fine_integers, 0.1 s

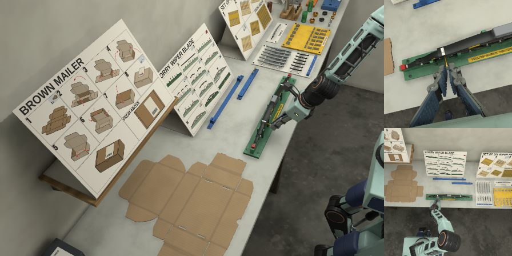R 450 -93 920, 50 -1 -86, -2 -100 0, 7. Base. Camera 257 858 1926, 35 -58 -73, -89 -45 -7
44985,-9285,92013,30267,-311,8185,691,0,0,0

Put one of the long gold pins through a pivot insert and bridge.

45285,-9280,92013,30268,-311,8182,0,23,-2,5
